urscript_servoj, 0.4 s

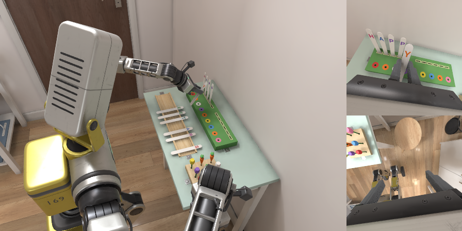R joints -11 115 35 127 122 -91 48, 298 -286 261, 0 0 -100, 0 -100 0, 110. L joints 77 67 -81 103 53 -50 44, 584 324 147, 74 -5 -67, -6 -100 0, 17. Torso joints 350. Base. Camera 114 -502 947, 26 64 -72, 93 -37 1
servoj([-0.1962, 2.0002, 0.6043, 2.2247, 2.1350, -1.5970, 0.8360]) # right
rq_move(0) # right
servoj([1.3410, 1.1612, -1.4061, 1.7941, 0.9237, -0.8640, 0.7761]) # left
rq_move(215) # left
set_torso([0.350])
set_base([0.000, 0.000, 0.0000])

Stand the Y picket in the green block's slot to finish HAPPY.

servoj([1.0930, 1.0586, -1.2911, 1.7287, 0.1915, -0.6075, 1.2673]) # left
rq_move(255) # left
